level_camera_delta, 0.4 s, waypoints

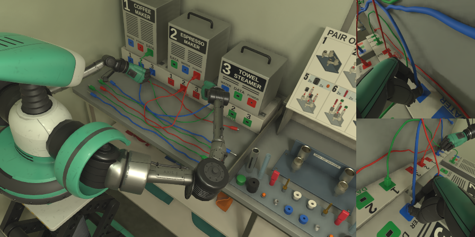R 203 838 992, 61 41 68, -79 35 50, 0, tips 16 37 124, 16 55 126, 7 43 69, -10 41 62, -21 40 55. L -115 944 1241, 51 41 75, -68 -34 65, 0, tips 17 -39 123, 17 -56 125, 6 -45 63, -10 -43 56, -22 -42 51. Base. Camera 983, 3 71 71, 100 -4 0

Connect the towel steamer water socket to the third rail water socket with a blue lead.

R505503507500500500500t501515495i503484494m500501497r500501497l500501498 L506500510500500500501t500485495i502516493m500501500r500500500l501501501 B500500500
